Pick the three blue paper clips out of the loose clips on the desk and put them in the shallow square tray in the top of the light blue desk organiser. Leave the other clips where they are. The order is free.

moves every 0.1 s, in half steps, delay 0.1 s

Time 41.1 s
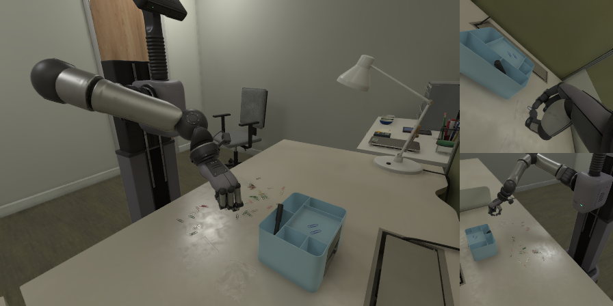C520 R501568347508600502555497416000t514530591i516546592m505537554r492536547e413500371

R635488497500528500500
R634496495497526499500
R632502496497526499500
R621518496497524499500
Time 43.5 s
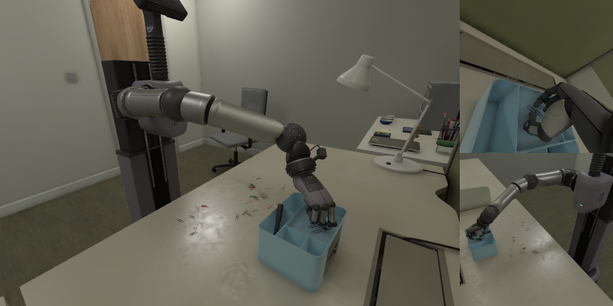C520 R547578345508600499524497403006t514525590i515550592m505537554r492536547e467517391

R466396525t498484503i498518500m500499506r500499505
R448402538t498488501m500499506r500499505
R434420547t499494500m500500504r500499504
R431440549
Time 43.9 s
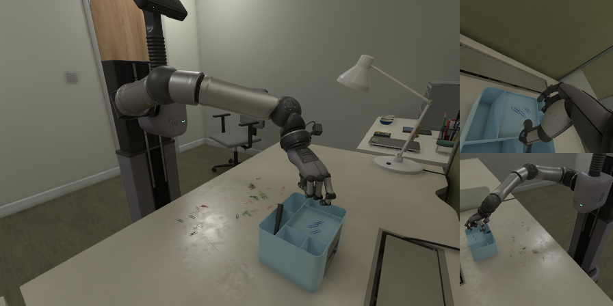C520 R542562348509600498524496403029t513511593i513567592m505536559r492534552e459504387

R436456546r500500502
R448468538m500500501
R461478528
R477488517
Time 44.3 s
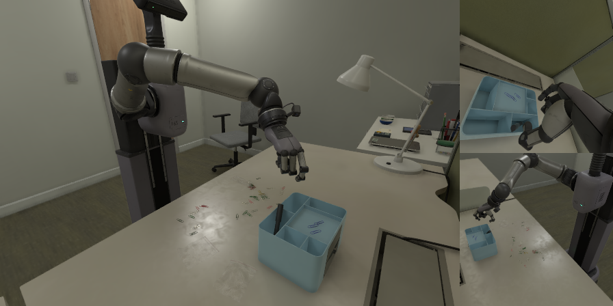C520 R531553356509600498524496403031t513509591i513570592m505536562r492534555e447493383

hold
hold
hold
hold
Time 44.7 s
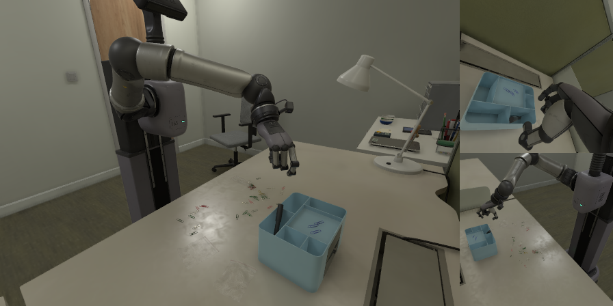C520 R528552357508600499524497403031t513509591i513570592m505536562r492534556e445491383

hold
R500498504
R498496505
hold
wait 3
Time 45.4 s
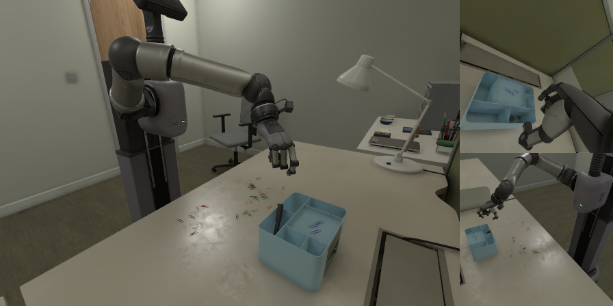C520 R528551358508600499524497403031t513509591i513570592m505536562r492534556e445491383

hold
hold
hold
hold
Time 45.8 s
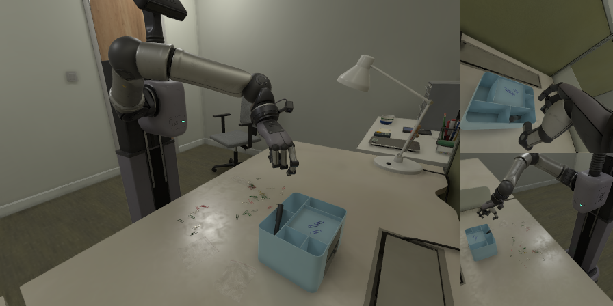C520 R528551358508600499524497403031t513509591i513570592m505536562r492534556e444491383

hold
hold
hold
hold
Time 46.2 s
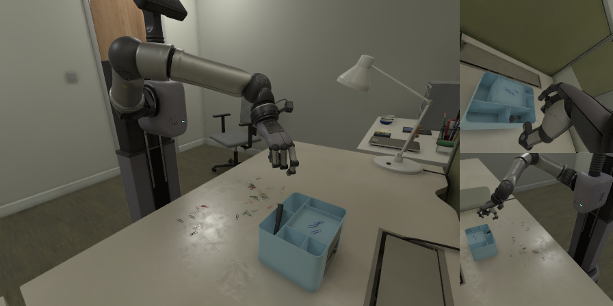C520 R528551358508600499524497403031t513509591i513570592m505536562r492534556e444491383

done
